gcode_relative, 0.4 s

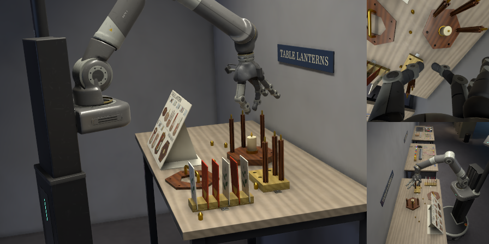R 586 -225 252, 11 3 -99, 97 19 12, 17, tips 0 -22 176, 30 125 157, 0 19 178, -30 122 159. Base. Camera -483 -1592 614, 48 85 -23, 86 -50 -6

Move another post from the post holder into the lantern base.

G91 G1 X-14.6 Y-98.0 Z1.3 A-0.4 B-0.1 C0.9 S17.7
